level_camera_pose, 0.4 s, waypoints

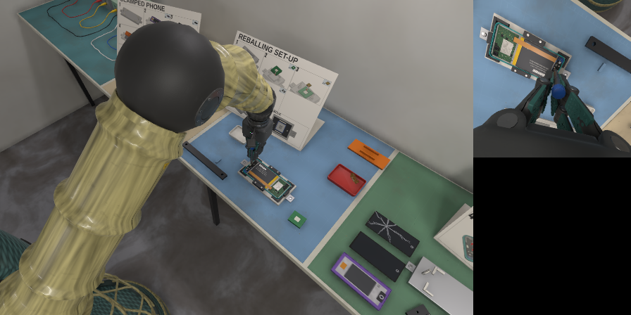R 57 763 575, -1 100 0, -83 -1 56, 8. Base. Camera 856, -1 81 58, 100 1 0
R514691394499600500417499556008 B500500500

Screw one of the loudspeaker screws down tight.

R516691393500600500438500578007
